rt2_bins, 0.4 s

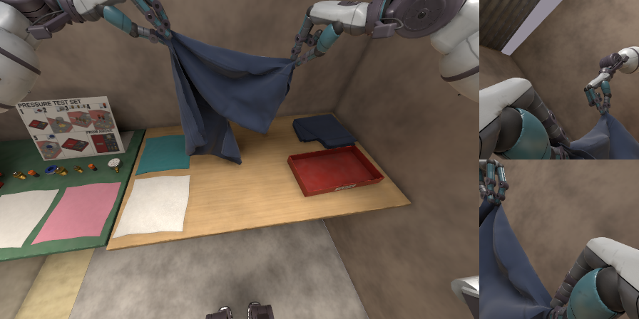R 663 -234 524, 42 30 -86, 70 49 52, 0, tips 20 45 153, 25 62 154, 9 55 79. L 699 126 579, 20 -71 -67, -4 68 -73, 0, tips 19 -45 154, 29 -62 155, 6 -61 155. Base. Camera 158 -9 695, 64 -7 -77, -12 -99 0

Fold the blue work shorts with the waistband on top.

0 126 125 109 128 126 128 255 128 128 128 128 128 128 128 128 128 128 127 147 131 146 142 255 128 128 128 128 128 128 128 128 128 128 128 128
